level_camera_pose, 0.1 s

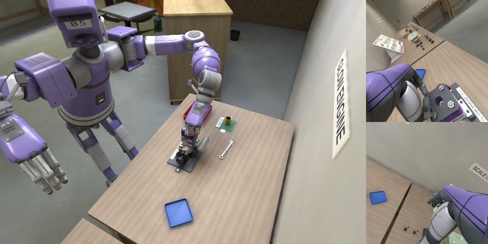R -311 411 299, 0 100 0, 79 0 -61, 96, tips 15 -12 123, 21 106 124, 4 106 125, -13 107 122. L 35 638 631, 1 100 2, 48 -2 88, 0, tips 17 -36 105, 19 -56 108, 7 -43 69, -10 -40 61. Base. Camera 796, 0 68 74, 100 1 0
R422603325500600500579500439096t500500500i500500500m500500500r500500500 L509659408501600502548498588000t500500500i500500500m500500500r500500500 B500500500

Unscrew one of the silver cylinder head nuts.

L509659408500600501511499599000t501494497i502508496m500500497r500500498
